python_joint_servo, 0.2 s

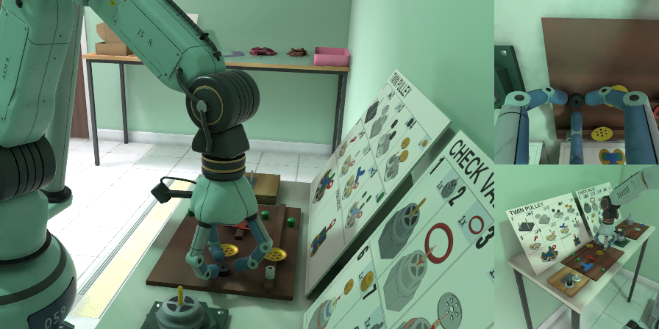R joints 14 4 109 4 53 -84, 415 -92 16, 1 0 -100, 37 93 1, 29, tips 0 -23 133, 19 11 132, -20 11 132. Torso joints 72. Base. Camera 598 -665 397, -24 91 -34, 96 27 3
arm.servo_j([0.237, 0.070, 1.906, 0.074, 0.932, -1.463])
arm.gripper.move(0.029)
arm.move_thumb(0.000, -0.023, 0.133)
arm.move_index(0.019, 0.011, 0.132)
arm.move_middle(-0.020, 0.011, 0.132)
torso.move(0.072)
base.move(0.000, 0.000, 0.000)

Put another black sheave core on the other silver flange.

arm.servo_j([0.236, 0.080, 1.917, 0.075, 0.909, -1.464])
arm.move_thumb(0.000, -0.024, 0.133)
arm.move_index(0.020, 0.011, 0.132)
